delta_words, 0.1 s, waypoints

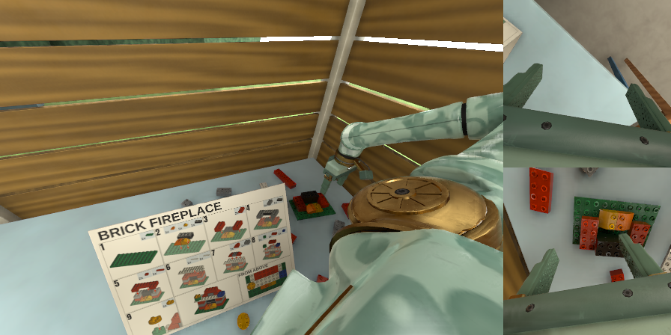R 297 451 429, -1 100 2, -87 0 -49, 80. L -382 298 -132, -1 100 0, -66 0 -75, 110. Base. Head -48 40. Camera 1308, 0 64 77, 100 0 0

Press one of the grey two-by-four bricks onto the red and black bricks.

R right 30 down 3 near 41 tipnear 1 ccw 11 tipright 1 L down 1 tipaway 0 B500500500 E503502
